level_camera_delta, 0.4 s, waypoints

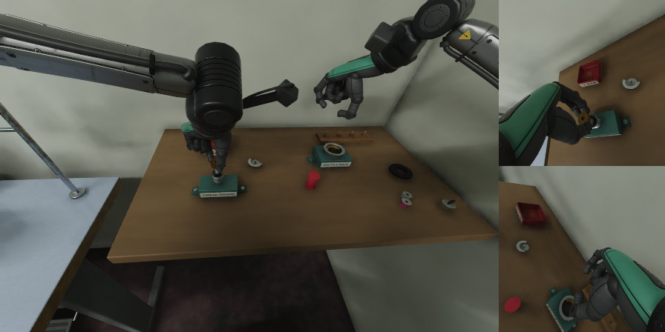R 201 214 420, -1 100 0, -53 0 85, 21, tips 17 22 107, 17 72 107, 7 44 74, -10 40 66, -21 39 60. L -60 272 306, -1 100 0, 39 0 -92, 14, tips 16 -32 124, 24 -60 125, 5 -63 125, -10 -40 60, -20 -39 55. Base. Camera 1229, 2 68 73, 100 -3 0

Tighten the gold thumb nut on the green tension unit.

R500500500500500500501t500500500m500500500r500500500l500500500 L499500499499600500486t500481493i498508497m501510496r499499497l500499497 B500500500
